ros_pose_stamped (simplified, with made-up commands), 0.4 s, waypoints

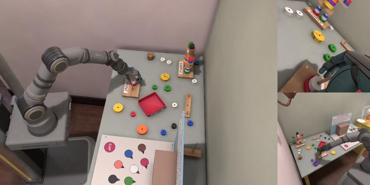R 529 239 810, 2 4 -100, 98 -20 1, 36, tips 12 15 105, 18 63 105, 3 64 105. Base. Camera 497 -635 1961, 4 56 -83, 100 -8 -1
pose: {position: {x: 0.5288, y: 0.2385, z: 0.8096}, orientation: {x: -0.775, y: -0.631, z: -0.021, w: 0.009}}
gripper: {position: 0.0360}
thumb: {thumb_x: 0.0124, thumb_y: 0.0148, thumb_z: 0.1048}
index: {index_x: 0.0182, index_y: 0.0633, index_z: 0.1054}
middle: {middle_x: 0.0029, middle_y: 0.0636, middle_z: 0.1051}
base: {forward: 0.0000, left: 0.0000, turn_left: 0.000}

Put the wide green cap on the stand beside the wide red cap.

pose: {position: {x: 0.5296, y: 0.2385, z: 0.8769}, orientation: {x: -0.775, y: -0.631, z: -0.021, w: 0.008}}
gripper: {position: 0.0363}
thumb: {thumb_x: 0.0126, thumb_y: 0.0146, thumb_z: 0.1048}
index: {index_x: 0.0182, index_y: 0.0631, index_z: 0.1054}
middle: {middle_x: 0.0030, middle_y: 0.0633, middle_z: 0.1050}
